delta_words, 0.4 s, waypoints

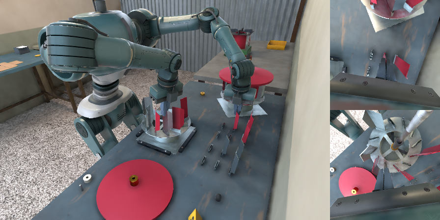R -25 391 626, -13 98 16, 82 2 57, 0. L 283 463 712, 9 98 19, 86 1 -51, 1. Base. Camera 561, -3 52 85, 100 6 0

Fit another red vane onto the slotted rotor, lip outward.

R left 3 down 4 cw 3 close 1 L up 10 tipaway 0 close 1 B500500500
